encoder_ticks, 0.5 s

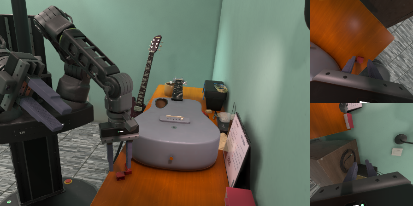R joints -2 16 12 107 -146 0 -163, 683 -59 1072, 81 39 -43, 28 39 88, 30. L joints -54 62 -68 95 -139 -59 -37, 547 142 810, 1 1 -100, -27 -96 -1, 44. Torso joints 477. Camera 1132 -165 1265, -75 56 -34, 58 81 4
2022,2225,2179,3268,390,2048,198,30,1438,2751,1274,3130,469,1382,1626,44,477

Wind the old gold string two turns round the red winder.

2022,2225,2179,3268,390,2048,198,30,1463,2770,1302,3143,491,1423,1606,44,477
